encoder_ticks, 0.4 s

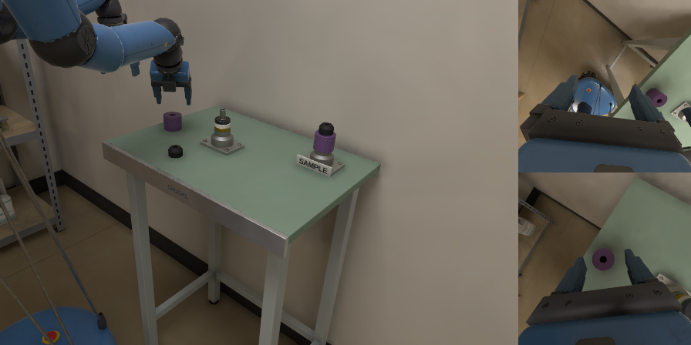R joints -37 19 69 13 -60 155, 516 171 95, 27 45 -85, 86 -52 0, 70. L joints 25 3 103 2 -103 -164, 435 372 131, 8 -1 -100, 64 -76 6, 94. Torso joints 845. Base. Camera 75 -839 464, 53 70 -48, 82 -57 6
1623,2268,2837,2195,1370,3808,70,2333,2084,3225,2074,881,178,94,845,0,0,2048

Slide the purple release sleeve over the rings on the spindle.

1615,2278,2796,2204,1404,3799,70,2334,2084,3225,2074,881,178,94,845,0,0,2048
